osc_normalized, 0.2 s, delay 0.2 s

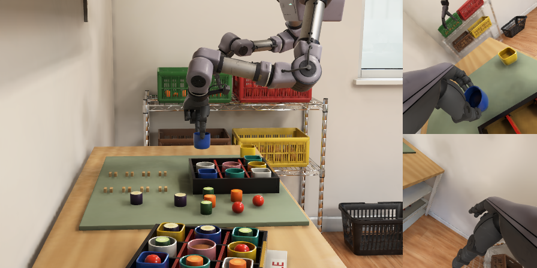R 341 -380 190, 0 0 -100, 100 0 0, 96, tips 15 -12 123, 26 105 124, 5 106 125, -16 106 122, -40 102 103. L 413 317 129, 1 0 -100, 0 100 0, 47, tips 15 -14 124, 23 -77 125, 5 -76 126, -12 -41 58, -27 -38 53. Base. Camera 535 2061 478, -7 -98 -20, -100 7 0

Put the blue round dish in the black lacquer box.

[0.000, 0.000, 0.000, 0.000, 0.000, 0.000, -1.00, 0.000, 0.000, 0.000, 0.000, 0.000, 0.000, 0.000, 0.000, 0.000, 0.000, 0.000, 0.000, 0.000, 0.000, 0.000, -0.176, 0.192, -0.017, 0.000, 0.000, 0.000, 0.32, 0.000, 0.000, 0.000, 0.000, 0.000, 0.000, 0.000, 0.000, 0.000, 0.000, 0.000, 0.000, 0.000, 0.000, 0.000, 0.000, 0.000, 0.000]
